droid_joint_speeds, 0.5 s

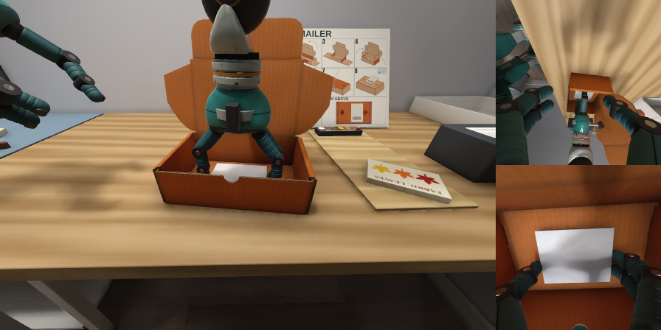R joints 124 28 -116 95 -71 50 -3, 443 15 819, 0 1 -100, -11 -99 -1, 97, tips 0 -60 145, 12 53 146, -12 53 146. L joints 74 92 -57 113 -56 63 31, 427 229 953, -1 -57 -82, 100 -2 -1, 72, tips 0 45 146, 12 -44 147, -12 -44 146. Torso joints 440. Base. Head 0 32. Camera 193 0 1001, 85 0 -53, 0 -100 0

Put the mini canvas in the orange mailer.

[0.00, 0.00, 0.00, 0.00, 0.00, 0.00, 0.00, 0.01, 0.000, -0.033, -0.002, 0.000, 0.042, -0.001, 0.000, 0.044, -0.001, 0.00, 0.00, 0.00, 0.00, 0.00, 0.00, 0.00, 0.43, 0.000, 0.000, 0.000, 0.000, 0.000, 0.000, 0.000, 0.000, 0.000, 0.000, 0.000, 0.000, 0.000, 0.00, 0.00]
